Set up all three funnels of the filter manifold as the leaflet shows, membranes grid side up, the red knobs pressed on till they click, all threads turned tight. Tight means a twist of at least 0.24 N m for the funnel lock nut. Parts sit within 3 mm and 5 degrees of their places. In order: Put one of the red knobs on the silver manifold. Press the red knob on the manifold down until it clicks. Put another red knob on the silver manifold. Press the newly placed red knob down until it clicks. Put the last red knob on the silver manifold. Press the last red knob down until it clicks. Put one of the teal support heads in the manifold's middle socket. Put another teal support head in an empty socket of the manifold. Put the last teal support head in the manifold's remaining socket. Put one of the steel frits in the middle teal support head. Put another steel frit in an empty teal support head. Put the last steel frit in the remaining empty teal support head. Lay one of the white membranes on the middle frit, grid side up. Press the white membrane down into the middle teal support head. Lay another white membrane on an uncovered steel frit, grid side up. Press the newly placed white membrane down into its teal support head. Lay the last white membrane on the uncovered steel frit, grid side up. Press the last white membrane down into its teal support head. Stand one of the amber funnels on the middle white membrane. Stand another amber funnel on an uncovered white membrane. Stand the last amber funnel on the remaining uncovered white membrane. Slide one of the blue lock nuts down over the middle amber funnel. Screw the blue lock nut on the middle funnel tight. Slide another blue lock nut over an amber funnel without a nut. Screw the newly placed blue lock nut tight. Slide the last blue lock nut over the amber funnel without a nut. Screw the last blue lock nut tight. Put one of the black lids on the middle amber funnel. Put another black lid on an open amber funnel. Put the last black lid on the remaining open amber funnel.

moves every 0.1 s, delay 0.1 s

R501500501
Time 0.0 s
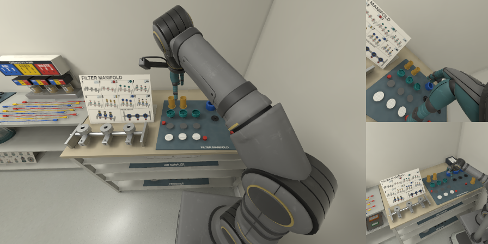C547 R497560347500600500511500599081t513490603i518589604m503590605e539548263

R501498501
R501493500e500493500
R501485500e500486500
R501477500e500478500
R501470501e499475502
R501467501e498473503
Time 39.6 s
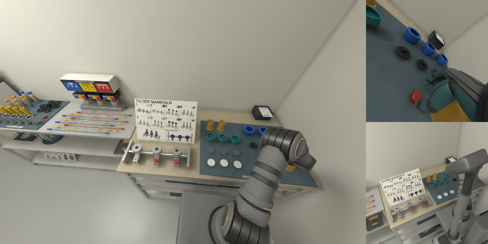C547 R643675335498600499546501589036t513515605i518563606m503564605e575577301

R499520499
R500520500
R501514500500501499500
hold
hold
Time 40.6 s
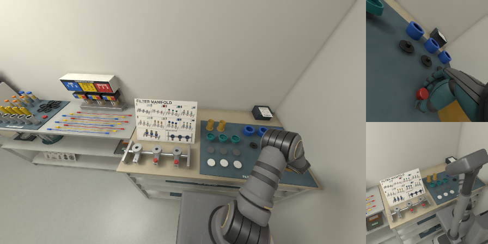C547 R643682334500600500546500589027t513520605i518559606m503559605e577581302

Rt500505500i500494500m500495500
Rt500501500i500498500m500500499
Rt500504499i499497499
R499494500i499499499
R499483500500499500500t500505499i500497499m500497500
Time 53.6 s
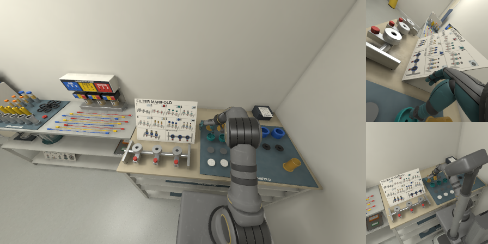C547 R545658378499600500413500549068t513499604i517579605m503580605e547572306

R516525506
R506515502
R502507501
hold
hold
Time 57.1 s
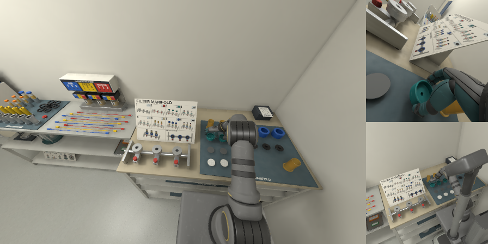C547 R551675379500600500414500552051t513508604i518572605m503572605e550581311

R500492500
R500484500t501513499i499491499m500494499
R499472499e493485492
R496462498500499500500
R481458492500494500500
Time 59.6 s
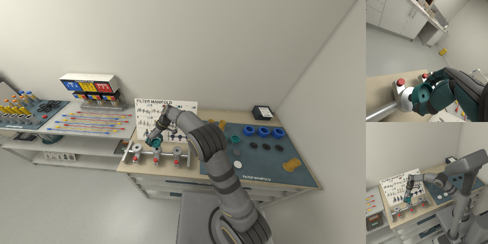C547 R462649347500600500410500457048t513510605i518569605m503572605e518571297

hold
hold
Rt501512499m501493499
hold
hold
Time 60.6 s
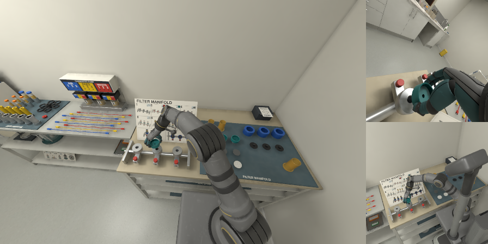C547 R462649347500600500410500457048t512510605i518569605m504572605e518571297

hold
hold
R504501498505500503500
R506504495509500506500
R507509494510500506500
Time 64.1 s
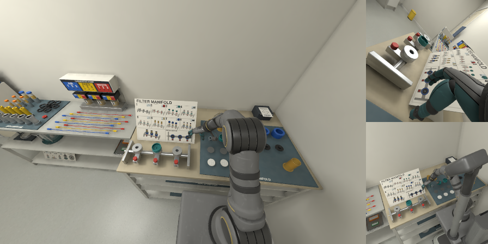C547 R528658365501600505405499532068t512499605i518580606m504580606e542564298

R565511519498522501500
R565511519498522501500
R565511519498522501500
R563511519498521501500
R561510518499520501500e518520515
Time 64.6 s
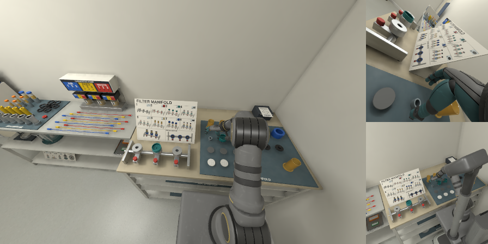C547 R554663372500600501420499559068t512499605i518580606m504580606e550570304

R551508515499517500500
R539506511499513500500
R523504506500508500500
hold
R504500501
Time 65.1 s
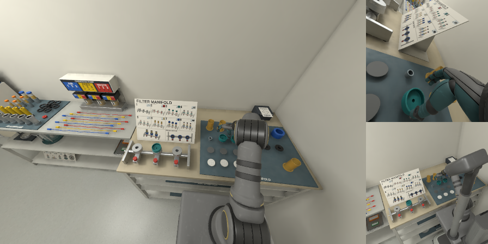C547 R572666378499600500433500575068t512499605i518580606m504579606e555576307

hold
hold
hold
hold
hold
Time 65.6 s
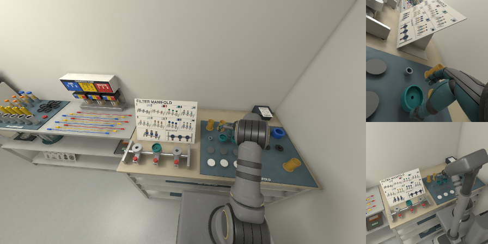C547 R572666378500600500434499575068t512499605i518580606m504579606e555575307

R500500500
hold
hold
hold
hold
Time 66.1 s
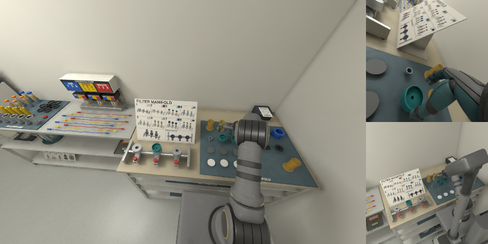C547 R572666378500600500433499575068t512499605i518580606m504579606e555576307

R500500499
hold
hold
R500500500
hold
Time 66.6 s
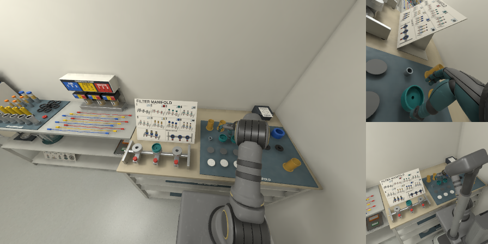C547 R572666378500600500433499575068t512499605i518580606m504579606e555575307

hold
R500508499
R500517498499500500500
R500524498
R500524499
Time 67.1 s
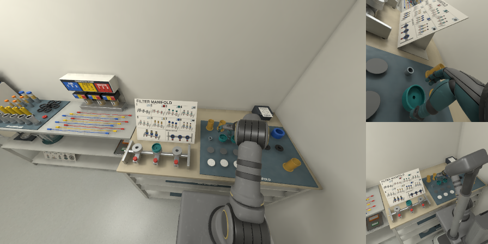C547 R572670377500600500433500575068t512499605i518580606m504579606e555577309

R500517500
hold
hold
hold
hold
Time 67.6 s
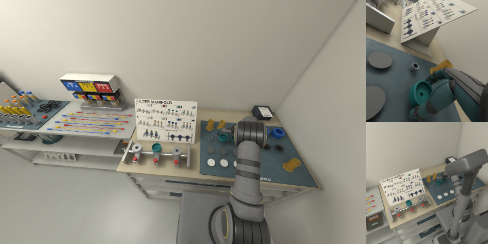C547 R572675377500600499433500575068t512499605i518580606m504579606e556580310

Rt501504500i500496500m500495500
Rt501510500i500490500m500489500
R501500500t500506500i500497500m500497500
Rt500504500i500498500m500499499
Rt500500499i500499500m500498500
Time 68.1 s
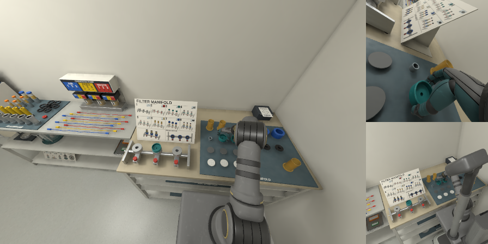C547 R572675377500600500433500575055t513506605i518574606m504573606e556580310

Rt500503500i500497500m500495500
Rt500504500i500497500
Rt500501500i500497500m500500499
Rt500503500i500499500m500499500
Rt500508500i500497500m500497500
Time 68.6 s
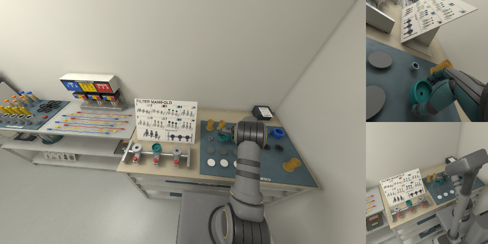C547 R572675377500600500433500575053t513506604i518571606m504571605e556580310

Rt500513499i500494499m500495499
Rt500513499i499493499m500495499
R500496500t500513499i499492499m500494499
R500489500
R499478499
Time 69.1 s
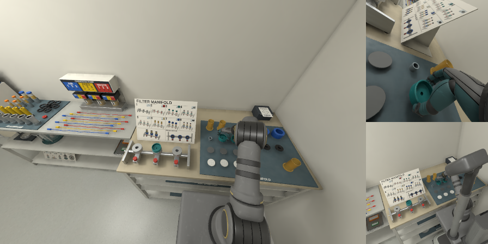C547 R572675377500600499433500575050t513508604i517571605m503570605e556579310

R497467498
R485463494500498500500
R467465487500496500500
R450472480500493500500
R439479475500491500500e473469473
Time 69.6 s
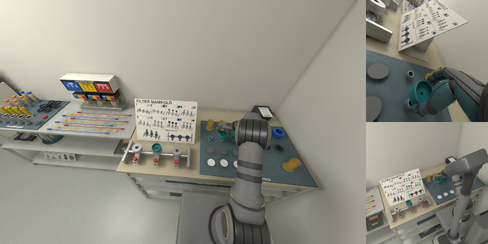C547 R566662375500600500432500573050t513508605i517571605m503570605e551569303

R435483474500490500500
R435485473500490500500
R435486473500491500500
R435486473499491501500
R434486473499490501500
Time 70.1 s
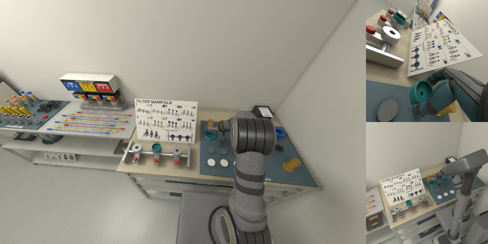C547 R537655363500600500422500563050t513508605i517571605m503570605e542558291

R434486474499490501500
R435486474500490500500
R436486474500491500500
R435486473500491500500
R436488473500491500500
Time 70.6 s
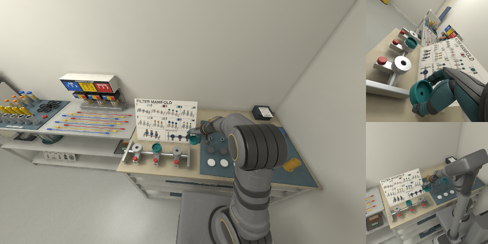C547 R513650353500600500415500553050t513508605i517571605m503570605e538553281

R443493477500492501500
R456501482500493501500
R472505489
R486505494
hold
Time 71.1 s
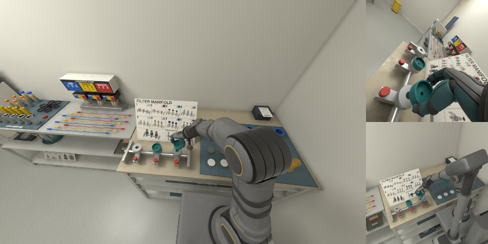C547 R493649345500600500410500544050t513508605i517571605m503570605e535552278

hold
hold
hold
hold
hold
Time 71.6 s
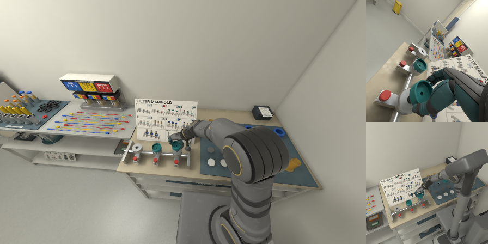C547 R492649345500600500410500544050t513508605i517571605m503570605e535553278

hold
hold
R502505500500500499500
R503511500
R503515500
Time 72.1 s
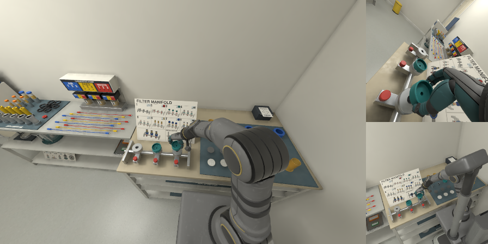C547 R493650345500600500410500544050t513508605i517571605m503570605e534553279

R502516500
R501516500e493505508
R501516500
R501515500
R501514500
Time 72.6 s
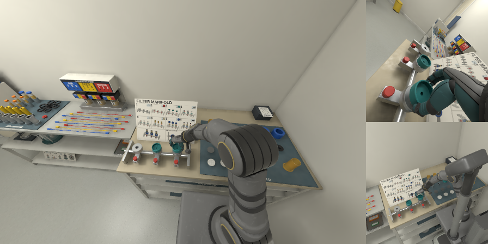C547 R493657345501600500410501544050t513508605i517571605m503570605e532555283

R501510500
hold
hold
hold
R501500501t500510499i500495500m500496499
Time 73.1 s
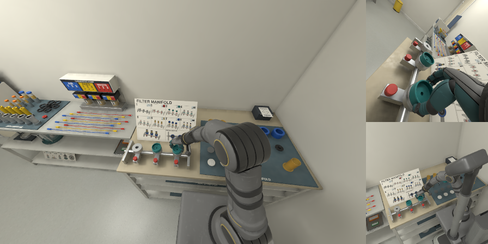C547 R493660345501600500410500544050t513508605i517571605m503570605e532556284

Rt500503500i500498500m500499500
R501499501t500499500i500501500m500501500
R501496500t500499500i500501500m500501500
R502485500t500498500i500502500m500502500
R506473502501501500500t500498500i500502500m500503500
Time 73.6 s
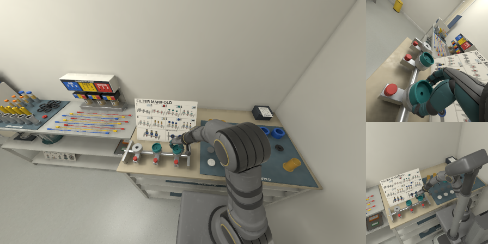C547 R493659345501600500410501544054t513506604i518572605m503572605e532555283

R522469507501506500500t500495500i500506500m500506500
R541475512500511500500t500494500i500507500m500507500
R556488517499516500500i500505500
R564499519499518500500
R566507520500519500500
